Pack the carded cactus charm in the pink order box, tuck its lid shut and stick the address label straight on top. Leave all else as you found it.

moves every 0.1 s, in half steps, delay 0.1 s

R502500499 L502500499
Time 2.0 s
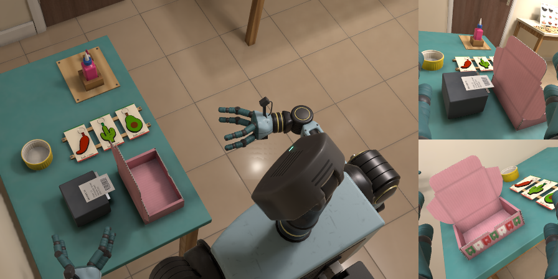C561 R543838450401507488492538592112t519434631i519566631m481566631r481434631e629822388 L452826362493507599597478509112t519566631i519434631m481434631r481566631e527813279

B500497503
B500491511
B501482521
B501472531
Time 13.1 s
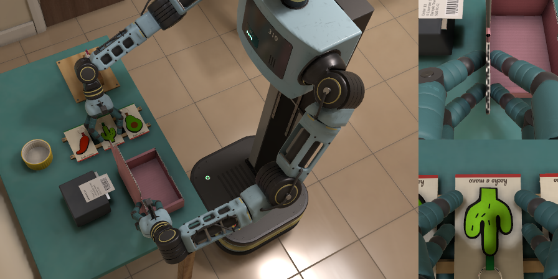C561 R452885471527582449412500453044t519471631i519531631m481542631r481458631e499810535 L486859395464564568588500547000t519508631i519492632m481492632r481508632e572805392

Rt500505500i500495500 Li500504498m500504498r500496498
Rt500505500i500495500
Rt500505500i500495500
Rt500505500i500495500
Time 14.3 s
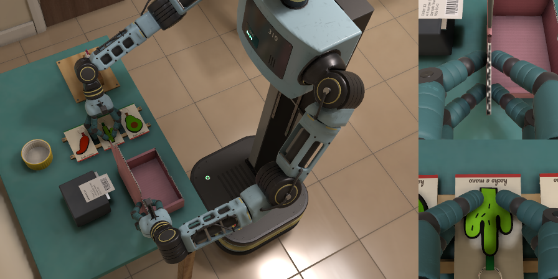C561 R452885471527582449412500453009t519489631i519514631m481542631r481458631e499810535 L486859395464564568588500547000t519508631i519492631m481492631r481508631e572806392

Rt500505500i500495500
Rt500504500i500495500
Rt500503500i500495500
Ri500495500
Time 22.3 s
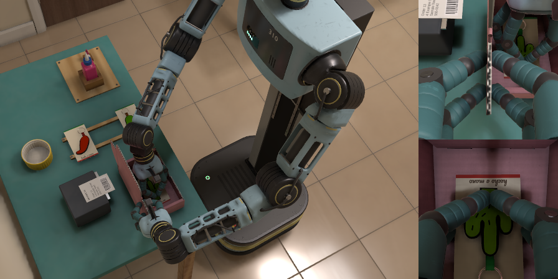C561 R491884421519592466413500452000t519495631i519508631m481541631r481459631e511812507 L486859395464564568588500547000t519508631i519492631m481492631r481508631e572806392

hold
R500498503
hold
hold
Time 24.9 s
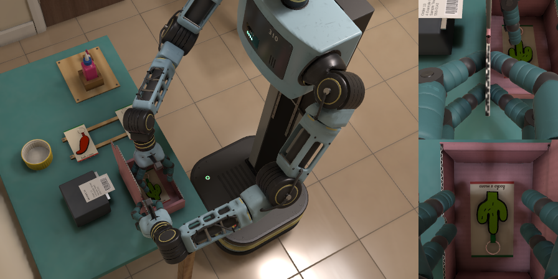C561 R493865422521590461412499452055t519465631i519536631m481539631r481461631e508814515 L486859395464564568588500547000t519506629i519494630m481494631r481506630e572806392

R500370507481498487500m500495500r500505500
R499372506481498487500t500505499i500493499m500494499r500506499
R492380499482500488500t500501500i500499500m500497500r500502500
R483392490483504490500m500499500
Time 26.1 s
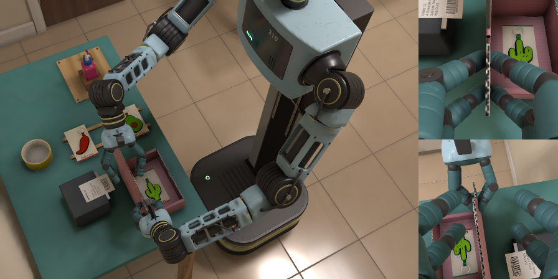C561 R474824405522572434405501469047t519469631i519531631m481531631r481469631e500803505 L486859395464564568588500547000t519506629i519494630m481494631r481506630e573806392

R491498491
hold
hold
hold
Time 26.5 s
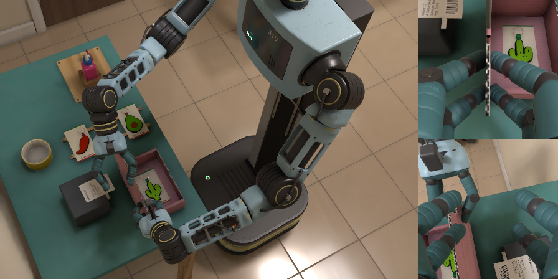C561 R470824400519571432404500474047t519469631i519531631m481531631r481469631e499801502 L486859395464564568588500547000t519506629i519494630m481494631r481506630e573806392

hold
hold
hold
L501496504
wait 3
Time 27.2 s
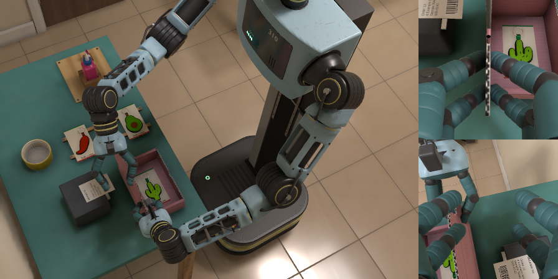C561 R470824400519571432403500474047t519469631i519531631m481531631r481469631e499801502 L486859395464564568588500547000t519506629i519494630m481494631r481506630e573806392

R501520504500502500500
R503538508500504500500
R514540512
R524526517
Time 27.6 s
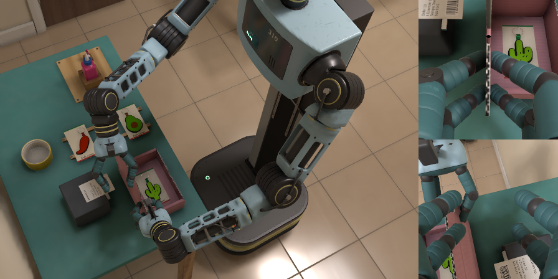C561 R470828401518571432403500475047t519469631i519531631m481531631r481469631e500802503 L486859395464564568588500547000t519506629i519494630m481494631r481506630e573806392

R539514524500502500500
R550512528
R546516526
R538520522
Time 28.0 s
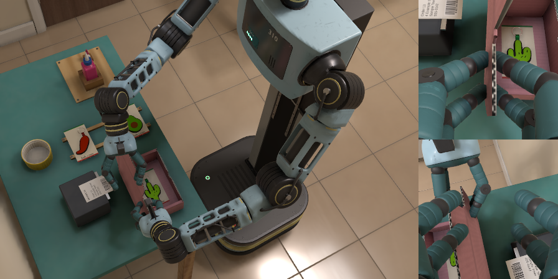C561 R476831404517571431403500477047t519469631i519531631m481531631r481472631e503807507 L486859395464564568588500547000t518507630i519495630m481494631r481506630e573806392

R528526515r500495500 Lt500477487i500531477r500466474
R520530511r500494501
R513534508r500492501
R507534507r500491501
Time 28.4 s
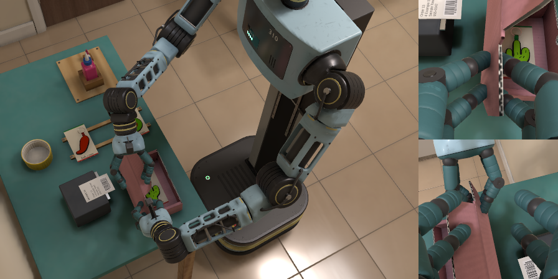C561 R480835406517571431403500476047t519469631i519531631m481531631r481474630e506811511 L486860395464564568588500547000t518509630i519496630m481494631r481506630e573806393

R502536503r500490501
R496538501r500490501
R490538497
R485534493r500493502
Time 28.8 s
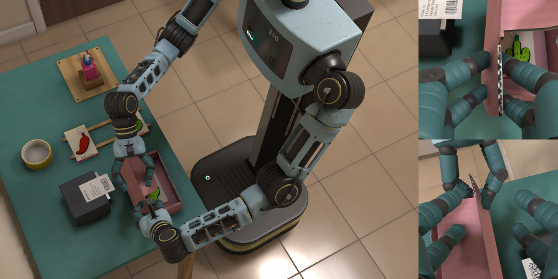C561 R480840406517571431403501476047t519469631i519531631m481531631r481468630e507812511 L486860395464564568588500547000t518508630i519496630m481494631r481506630e572806393

R484528492r500496502
R484524492
R488516494r500501501
R493508497r500504500 L502496503
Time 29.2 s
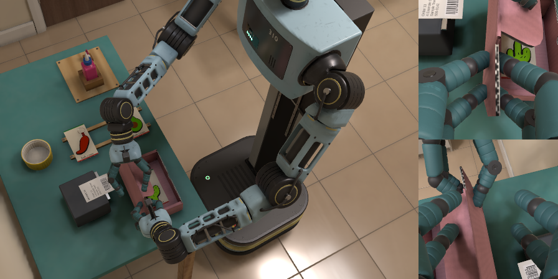C561 R477844405518571432403501476047t519469631i519531631m481531631r481461632e507811509 L486859395464564568588500547000t518508630i519495630m481494631r481506630e572806392

R505498504r500506500
R516490508r500507500
R521480512r500508500
R519470513r500507500 Lt501483491i500525484m500528481r500472482
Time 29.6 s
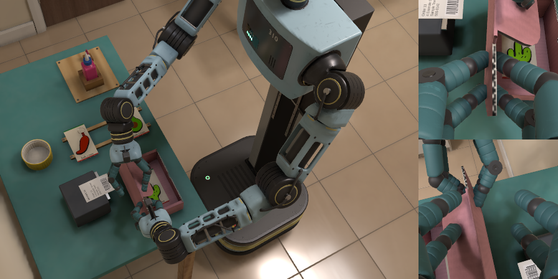C561 R478844405517571432403501476047t519469631i519531631m481531631r481465631e507811509 L486859395464564568588500547000t518507630i519495630m481494631r481506630e572806392

R508456514r500506500 Lt500494497i500509495m500510495r500490495
R493448517t500499500i500501500m500501500r500503500 Lt500501500i500499500m500499500r500501500
R480446527502506499500 Lt500503500i500497500m500497500r500503500
R471454535505512494500r500498500e478492518 Lt500505500i500496500m500495500r500505500
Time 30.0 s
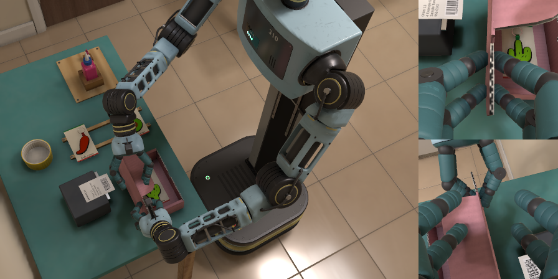C561 R479836408517571431403500477047t519468631i519532631m481531631r481471632e507811511 L486859395464564568588500547000t518509630i519493631m481492631r481508631e572806392

R471472545508522487500e483498524 Lt500518500i500481499m500481499r500518499
R471486552510530483500e492504527 L504494499t500523501i500476500m500476500r500524500
R473496556512534482500r500498500e501508529 L516476481t500517501m500481500r500519500
R475500557513536481500 L527452461t500507500i500489500m500490500r500510500
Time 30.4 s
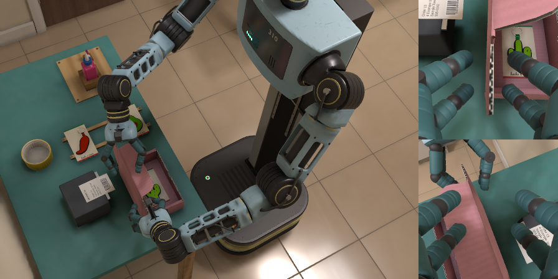C561 R473832415512573433401508491048t519468631i519532631m481531631r481469631e504811516 L486859394464564568588500547037t518528631i519475631m481474631r481526631e573806392

R473500556513536481500 L529424458i500496500m500497500
R475500555513536481500 L522406465
R475500555513536481500 L513412484501492494500
R473502556513538481500 L503428500500482490500
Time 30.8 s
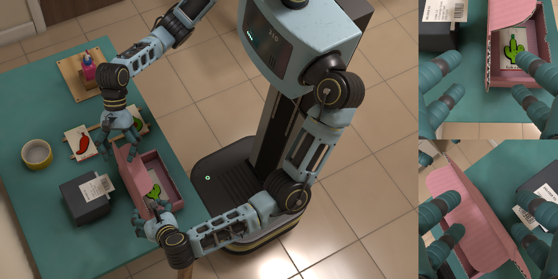C561 R468832425507577436403520513048t519468631i519532631m481531631r481468631e505813521 L490846387463564567588500548047t518532631i519468631m481468631r481532631e577805388

R472500557513538481500 L495452513501472484500
R475500555512534482500 L491470519503464480500
R483500539509524489500 L489480520505460479500
L489484520505460479500
